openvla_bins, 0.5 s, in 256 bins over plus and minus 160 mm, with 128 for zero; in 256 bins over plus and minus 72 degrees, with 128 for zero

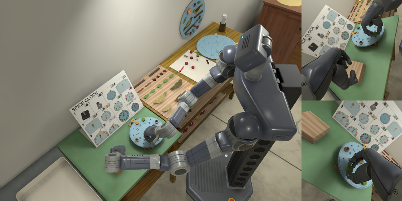R 2 235 1378, 6 63 77, -78 -45 43, 17, tips 16 31 124, 23 62 125, 6 63 125, -10 43 56, -22 42 51. L -141 307 1234, 7 63 77, 6 77 -63, 9, tips 17 -30 106, 18 -64 108, 7 -44 74, -10 -40 66, -21 -39 60. Base. Camera 1296, -7 -63 -77

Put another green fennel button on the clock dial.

128 127 129 128 128 128 5 128 128 128 128 128 128 128 128 128 128 128 128 128 128 128 128 128 128 128 128 128 24 128 128 128 128 128 128 128 128 128 128 128 128 128 128 128 128 128 128
